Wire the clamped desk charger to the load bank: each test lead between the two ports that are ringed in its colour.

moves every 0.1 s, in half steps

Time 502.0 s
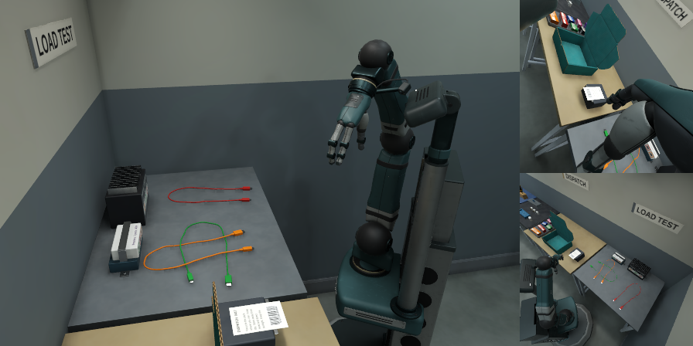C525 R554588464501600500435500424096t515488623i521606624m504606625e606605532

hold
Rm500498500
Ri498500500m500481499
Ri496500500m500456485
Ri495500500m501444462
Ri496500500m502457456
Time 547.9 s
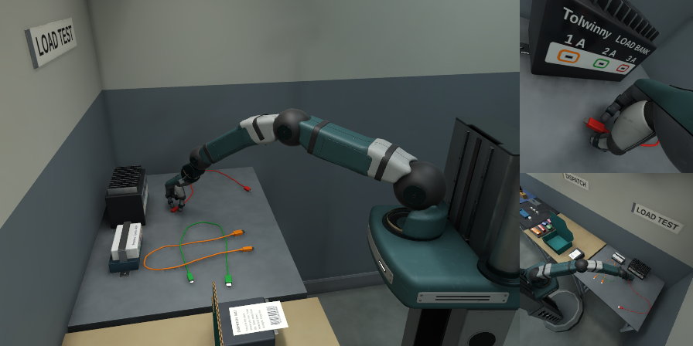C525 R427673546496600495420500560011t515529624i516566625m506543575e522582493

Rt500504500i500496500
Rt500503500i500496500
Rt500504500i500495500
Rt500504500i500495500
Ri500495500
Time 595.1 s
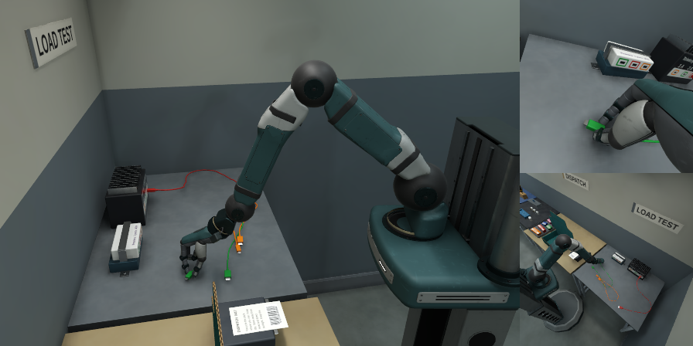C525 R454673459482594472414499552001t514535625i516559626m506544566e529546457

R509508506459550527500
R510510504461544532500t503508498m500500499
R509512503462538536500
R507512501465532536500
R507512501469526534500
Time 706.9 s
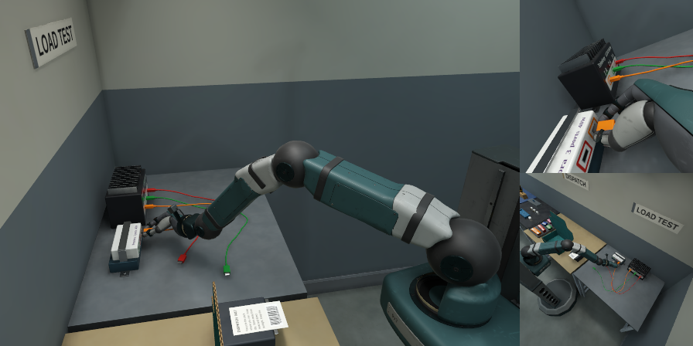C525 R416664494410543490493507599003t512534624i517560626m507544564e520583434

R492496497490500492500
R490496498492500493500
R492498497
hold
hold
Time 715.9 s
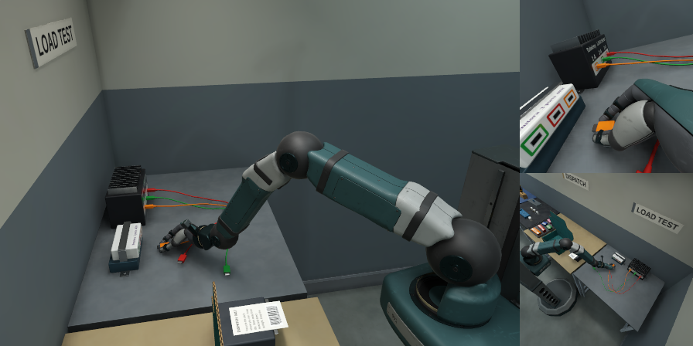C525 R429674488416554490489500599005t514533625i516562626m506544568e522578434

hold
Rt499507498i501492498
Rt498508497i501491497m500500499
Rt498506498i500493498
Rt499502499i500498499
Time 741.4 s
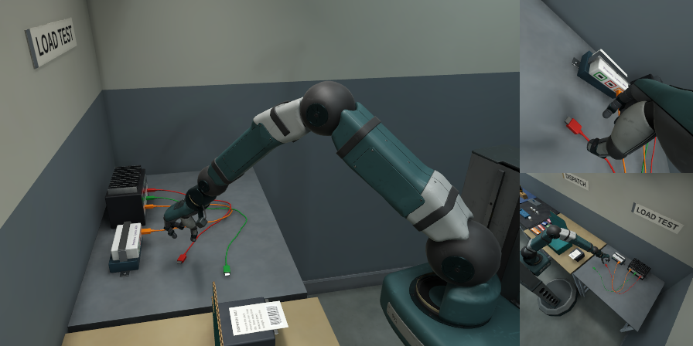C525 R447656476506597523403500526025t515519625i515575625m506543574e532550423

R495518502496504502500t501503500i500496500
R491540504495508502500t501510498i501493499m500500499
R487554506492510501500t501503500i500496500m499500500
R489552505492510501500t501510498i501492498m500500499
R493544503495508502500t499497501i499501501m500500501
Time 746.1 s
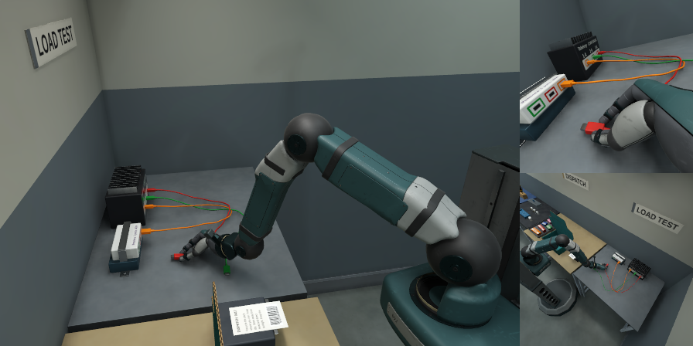C525 R445673478417555491489500599006t516532625i515561627m507545565e525567432

R466474502499502516500t500508498
R454484501498502525500t499507498i501492497m500499501
R446498502497502532500t500507498i501493498
R446506507496504535500m500499502
R451510507496502530500
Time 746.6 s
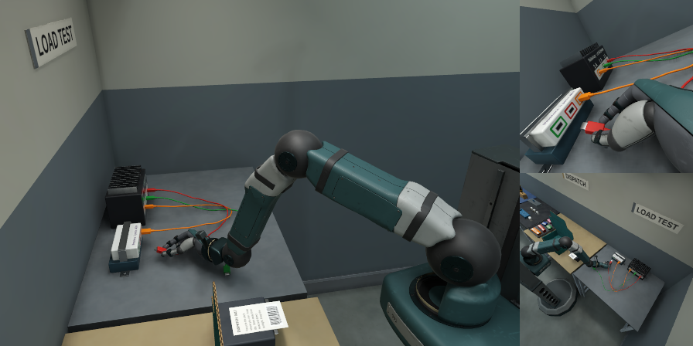C525 R432670479406533491491500600005t515532625i516561626m507544567e521576432

R458514504498500521500t501508498i501492498
R462516500499498512500t501509498i501491497
R466516498t501508498i501492497
R479510498500498500500t501507498i501493498
hold
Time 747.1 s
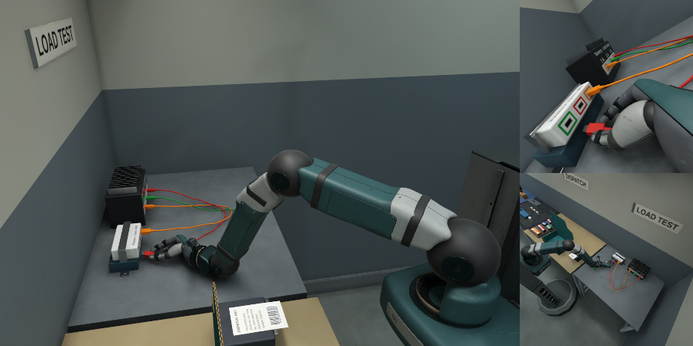C525 R424673478404527490489500599005t515532625i516560626m507544567e517586431

hold
hold
hold
hold
hold
hold
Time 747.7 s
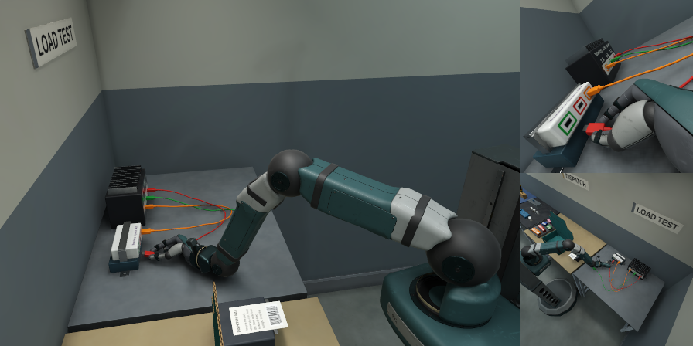C525 R424673478404527490489500599005t515532625i516561626m507544567e517586431

hold
R496500500
R491502500
R488504499
R490504498
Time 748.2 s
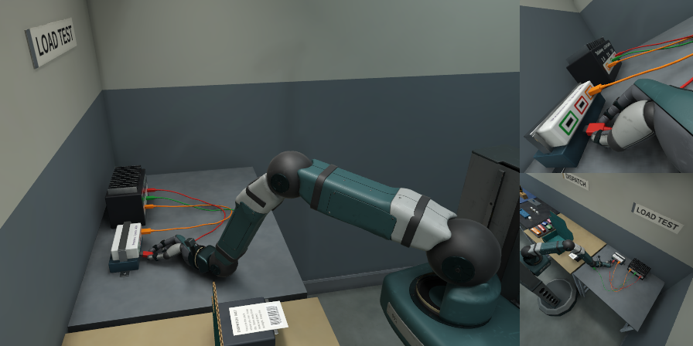C525 R423673478404527489489500599005t515532625i516561626m507544567e517587431

R490504498500500500500
R488504499
hold
R493502499501500502500t501508498i501491497
Rt501509498
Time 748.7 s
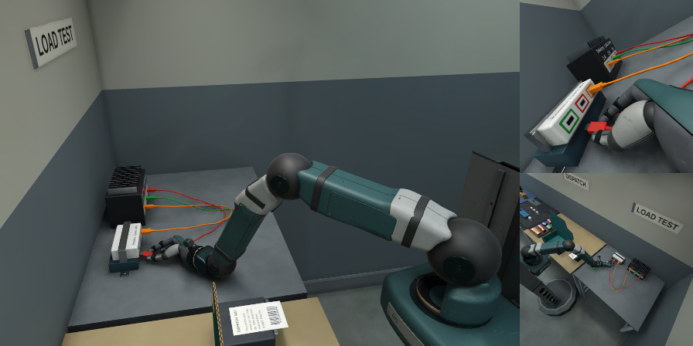C525 R422674478404527489489500599005t514532625i516561626m507544567e516588431

Ri501490497m500501499
R496500500500500500500t502510498i502489497m500501498
R502496504500500496500t502511497m500500497
R509488509499500489500m500500497
R511480515499500483500
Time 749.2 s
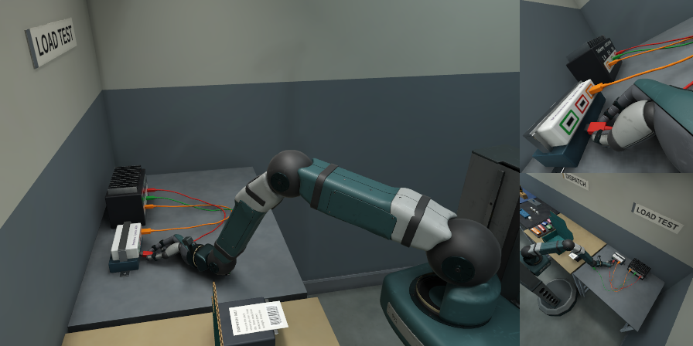C525 R423673479405531489489501599005t515533625i516561626m507544565e517586431

R507476516499500478500t501508498i501491497
R504472518498498477500t501506499i501492498m500500501
R499472518497498475500m500500503
R499472516496498476500
R498474514496498476500t501508498i501493498m500500503
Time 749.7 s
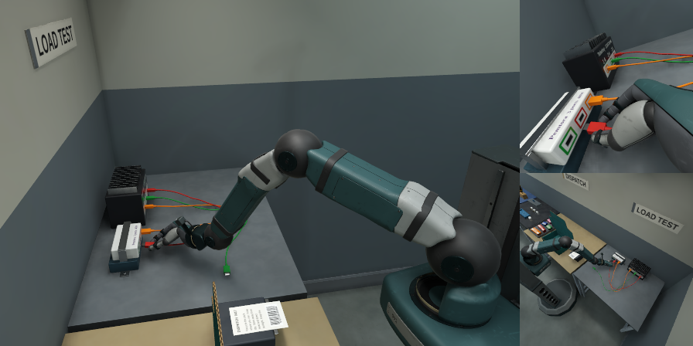C525 R424667483414549487488505599006t515532625i516560626m507544566e521574431

R495478513495498480500
R494482511497498484500
R496490506498498490500
hold
hold
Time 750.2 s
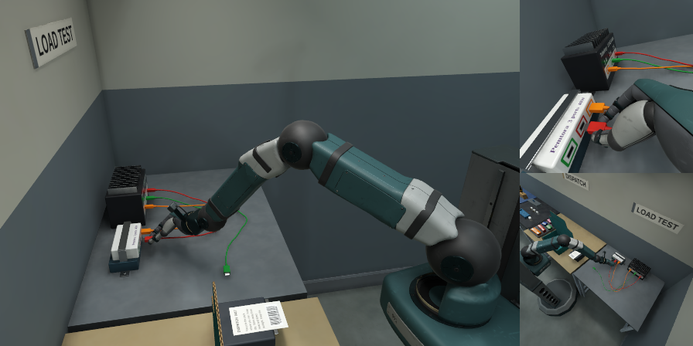C525 R423664485420558485488509599006t515532625i516561626m507544568e522571431

hold
R500494500502498495500
R498490501503496492500
R497490499503496492500
R497494499501496493500
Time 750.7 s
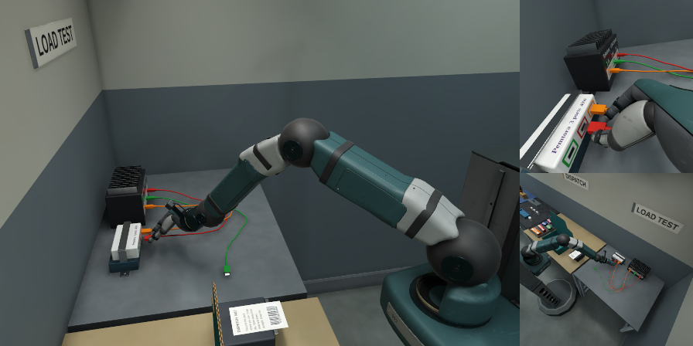C525 R423662485424562483486509599005t515532625i516561626m507544568e523569430

R496498500
R496502502
R496506502
R496504502
R496502500501500502500
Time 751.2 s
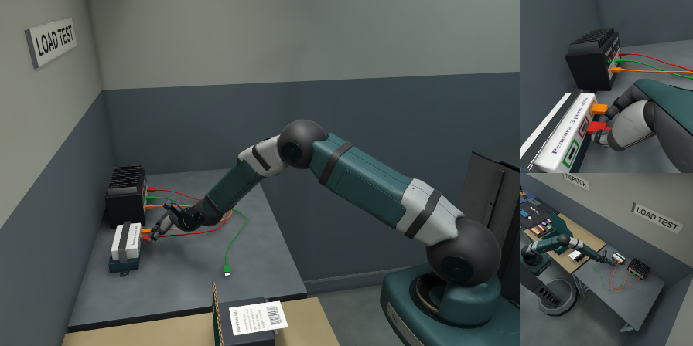C525 R422663485424563483485509599005t515532625i516561626m507544568e522570430

R497500499501502506500
R499500498501504513500
R501502497505504520500
R503502497504506524500
R505504496504506529500
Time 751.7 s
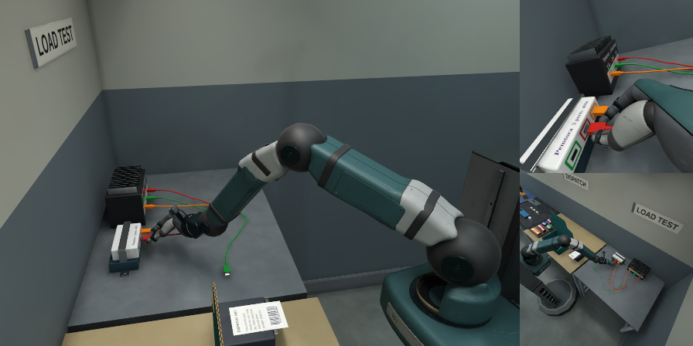C525 R422663485415551487488504599005t514532625i516561626m507544568e522572431

R503504497504506529500
R503502497503504527500
R503500497502502519500
hold
hold
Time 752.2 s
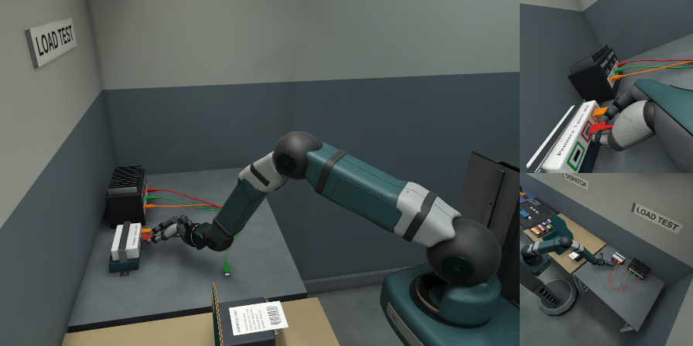C525 R422663485408537490490500599005t514532625i516561626m507544568e520577431

hold
hold
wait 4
R500500500
Rt501509497i501490497
R498500501496500502500t502513497i502486496m500500499
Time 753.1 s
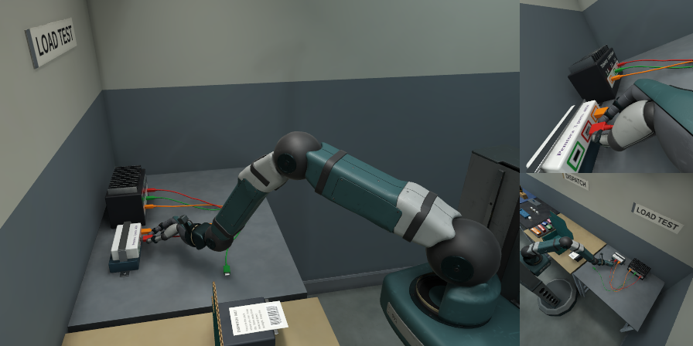C525 R422663485408537490490500599005t514532625i516561626m507544568e520577431

R498500501492502501500t502515496i502484495m500500498
R497502499490502502500m500500497
R497502499488504503500t502516495m500500497
R496502500484504503500i503484495m500500497
R494502501482506504500t503517495i503483494
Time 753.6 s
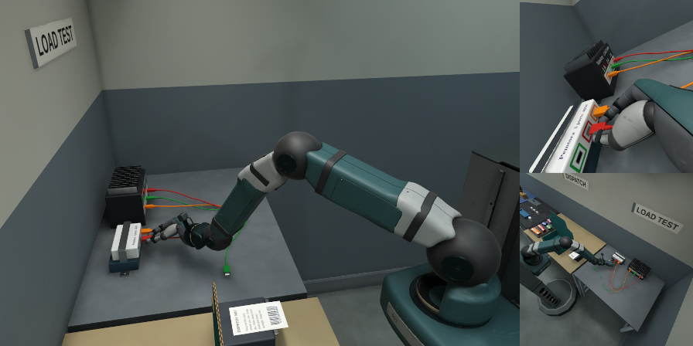C525 R422663485407534490492510599005t514533625i515560626m507545564e520577431

R493502499484506503500t503520493i503480492
R493502499488504503500t504523492i504477491
Rt504525491i504475490
R494502501498500501500t505528489i505473488m500501499
R496500500t505530488i501471486
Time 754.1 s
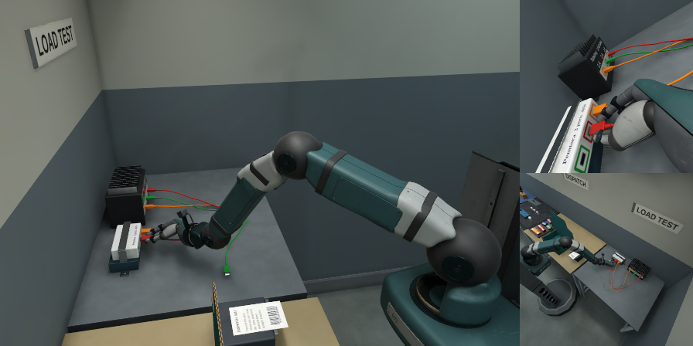C525 R421664485406532489495518598004t513533625i520559626m507545563e520577431

hold
R496502500500500500500
hold
Rt508533486i506468484
R495506498
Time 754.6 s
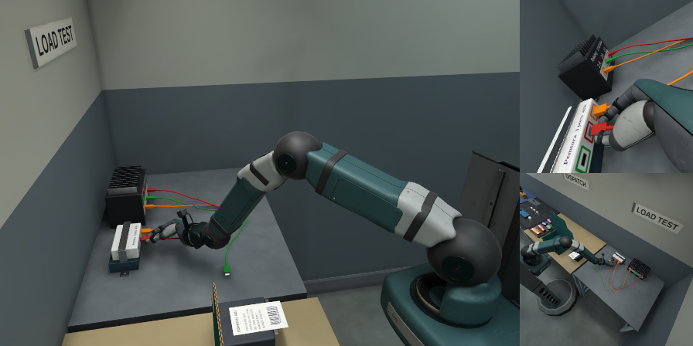C525 R421663485406531489495519598004t510533625i516559626m507546562e520577431

R495508498t508533485
R493506499
R493502499
R493494499
R493492499
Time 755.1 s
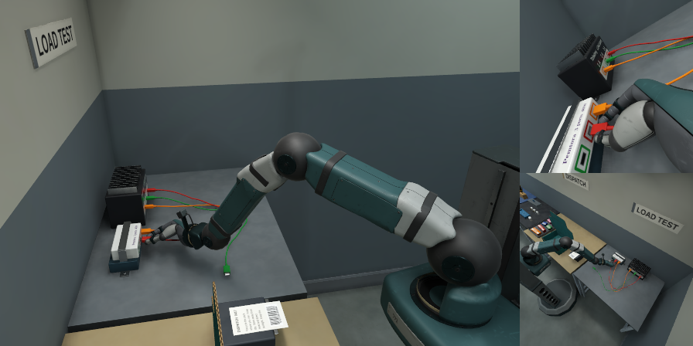C525 R421664485406531489495519598004t510534624i516559626m507546562e520577431

hold
R493504499
R493510499
R493510499
R493508499
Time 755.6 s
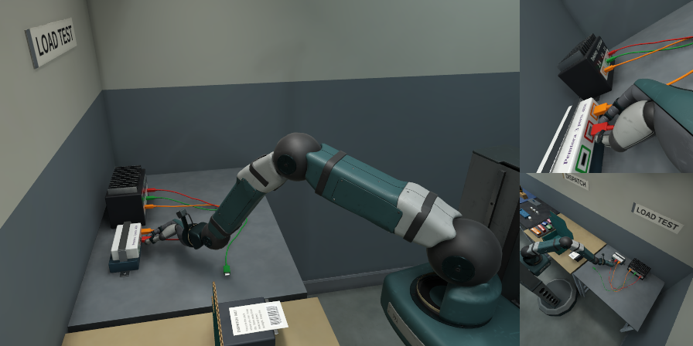C525 R420664485406531489495519598004t510534624i516559626m507546562e520577431

R493502499500500500500
R493496499
R493494499
R493496499
R493502499
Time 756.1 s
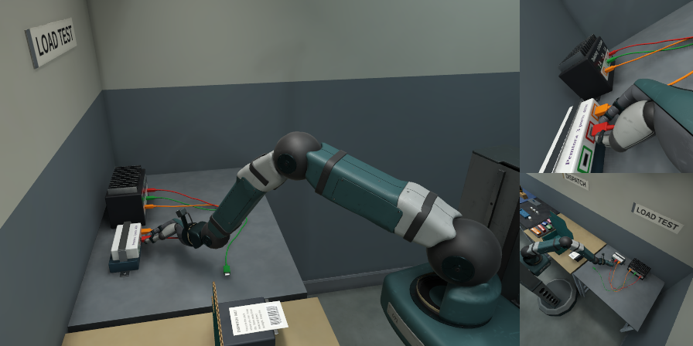C525 R420663485406531489495519598003t509534624i516559626m507546562e520577431

R495508498
R495510498
hold
R493502499
R493498499
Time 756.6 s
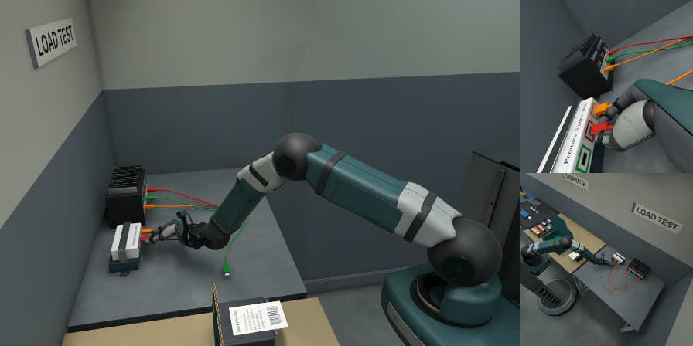C525 R420664485406531489495519598004t510534624i516559626m507546562e520577431

R493494499
hold
R493502499
R493510499
R495510498
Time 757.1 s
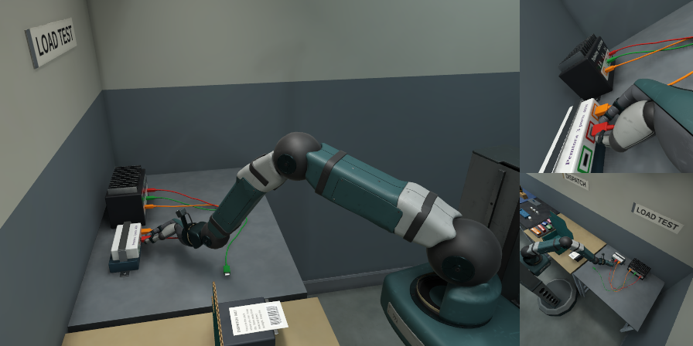C525 R420663485406531489495519598003t510534624i516559626m507546562e520577431

R495508498
R493502499
R493496499
R493494499
hold
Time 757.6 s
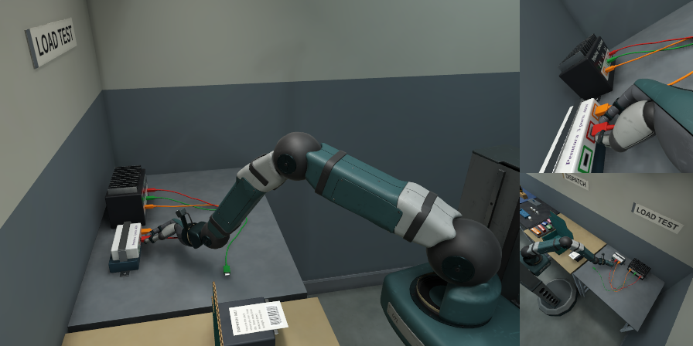C525 R420663485406531489495519598003t509534624i516559626m507546562e520577431

R495502498
R495504498
R493506499
hold
hold
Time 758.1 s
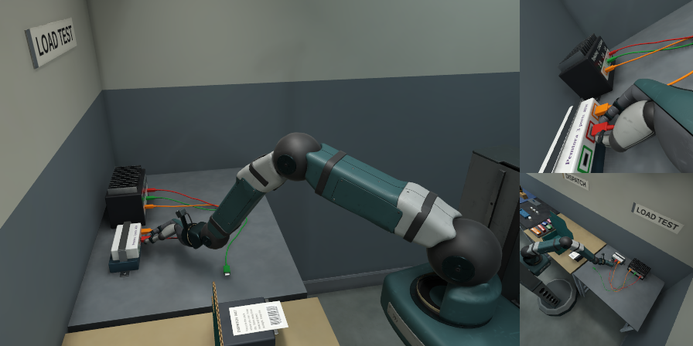C525 R420663485406531489495519598003t510534624i516559626m507546562e520577431

hold
R493506499t509534485i507466482
R492508497i507465482
Rt509535484
R490504498
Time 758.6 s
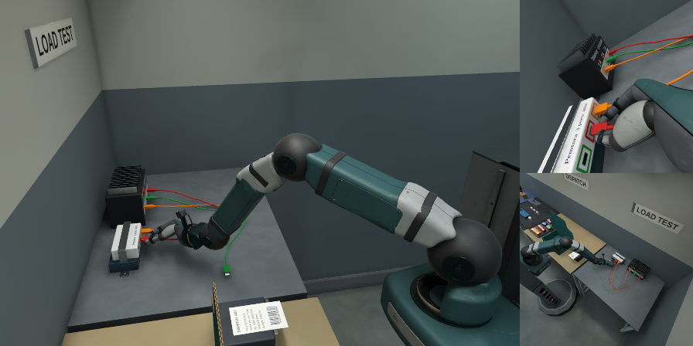C525 R420664485406531489495519598003t510534624i516559626m507546562e519578431

R490500498
R490496498
R490496498500500500500
hold
R490506498
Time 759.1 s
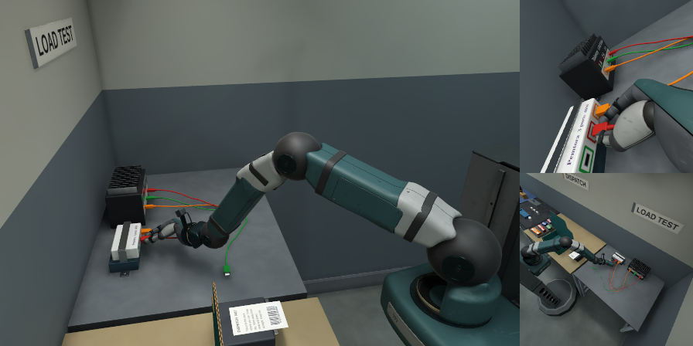C525 R420663485406531489495519598003t509534624i516559626m507546562e520577431

R490510498
hold
hold
R490500498
R490496498
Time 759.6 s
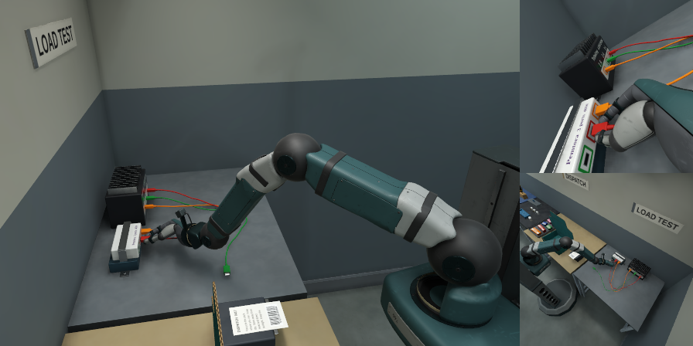C525 R420663484405531489495519598003t509534624i516559626m507546562e519577431

hold
hold
R492506497
R492510497
hold
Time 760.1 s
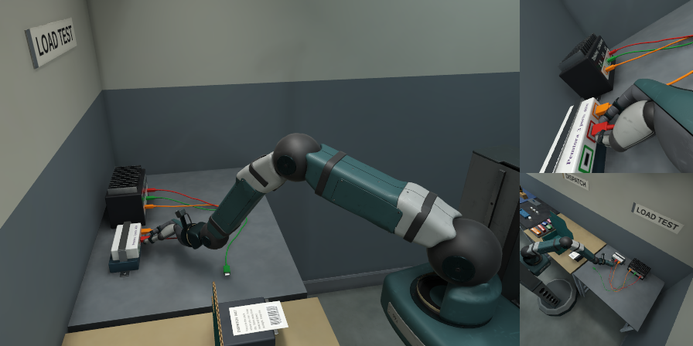C525 R420664484405531489495519598003t510534624i516559626m507546562e519578431

hold
R490500498
R490496498
R490496498
hold
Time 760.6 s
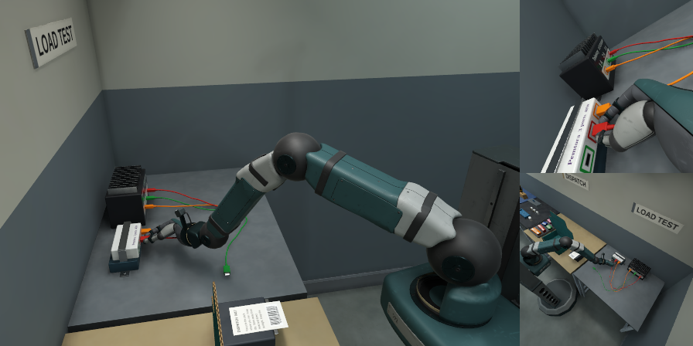C525 R419663484406531489495520598003t509534624i516559626m507546562e519577431

R492504497
R492510497
hold
hold
R490500498
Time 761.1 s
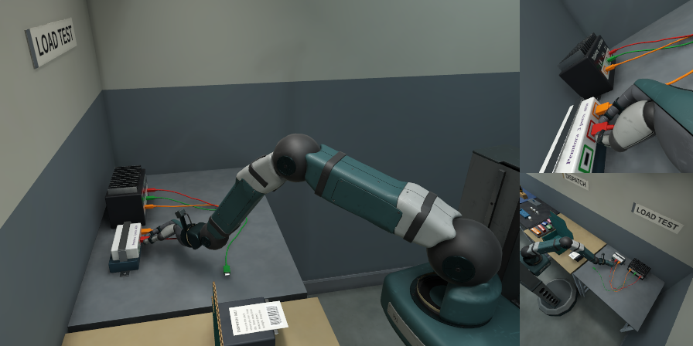C525 R420664484405531489495519598003t510534624i516559626m507546562e519578431

R490496498
R490496498
hold
R492502497
R492504497
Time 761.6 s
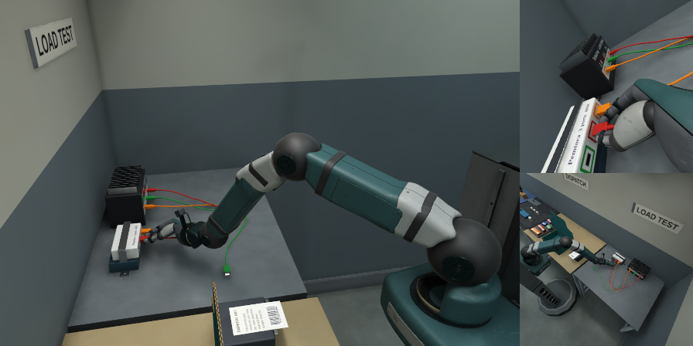C525 R419663484406531489495520598003t509534624i516559626m507546562e519577431

R492506497
hold
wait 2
Rt509536483i507463480
R490506498t509537483
hold
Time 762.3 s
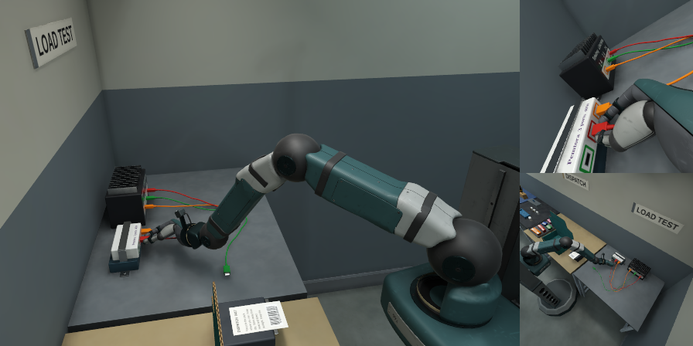C525 R419663484405531489495519598003t510534624i516559626m507546562e519578431

R489506496
R489502496
R489498496
hold
hold
R490502498
R489504496
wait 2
